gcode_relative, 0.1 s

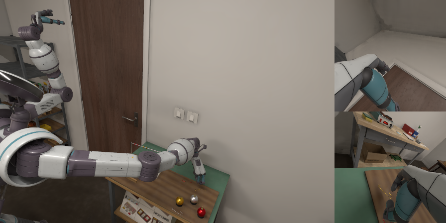R 778 -674 63, 3 0 -100, -66 -75 -1, 16, tips 24 33 133, 26 84 135, 8 54 93. L 591 453 986, 99 -5 12, 0 -92 -40, 119, tips 21 14 152, 30 -130 154, 6 -130 154. Base. Camera -165 -983 1016, 76 48 -43, 56 -82 7

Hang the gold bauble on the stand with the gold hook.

T1 G91 G1 X-0.7 Y-1.3 Z-1.8 A-0.8 B-0.5 C-0.9 S15.8
